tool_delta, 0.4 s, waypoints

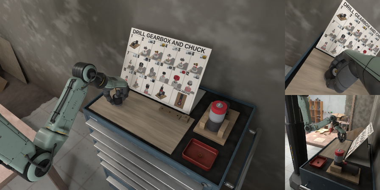R -155 668 715, 0 100 0, 76 0 66, 34, tips 20 30 148, 30 84 150, 8 83 150, -13 50 69. Base. Camera 711, -3 67 74, 100 5 0

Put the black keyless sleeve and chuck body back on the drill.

R459521461500500482485t501519495i499489497m500490497r500501498 B500500500
